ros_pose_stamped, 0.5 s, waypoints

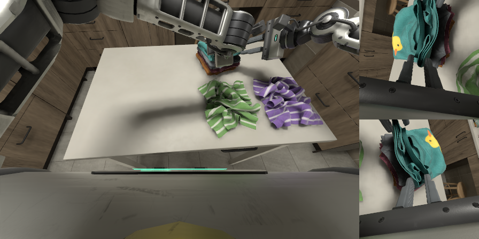R 571 -256 946, 55 59 -59, 71 4 70, 22. L 537 -142 950, 74 -12 -66, -68 -15 -72, 22. Base. Head 0 62. Camera 104 0 1228, 47 0 -88, 0 -100 0
right_pose: {position: {x: 0.5714, y: -0.2560, z: 0.9464}, orientation: {x: 0.529, y: 0.718, z: 0.449, w: 0.055}}
right_gripper: {position: 0.0217}
left_pose: {position: {x: 0.5374, y: -0.1417, z: 0.9500}, orientation: {x: -0.675, y: 0.614, z: -0.344, w: 0.221}}
left_gripper: {position: 0.0217}
base: {forward: 0.0000, left: 0.0000, turn_left: 0.000}
head: {pan: -0.001, tilt: 1.083}

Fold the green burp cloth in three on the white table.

right_pose: {position: {x: 0.5368, y: -0.2774, z: 0.9684}, orientation: {x: 0.564, y: 0.720, z: 0.403, w: 0.033}}
left_pose: {position: {x: 0.4964, y: -0.1334, z: 0.9740}, orientation: {x: -0.696, y: 0.624, z: -0.309, w: 0.178}}
base: {forward: 0.0001, left: 0.0000, turn_left: 0.000}
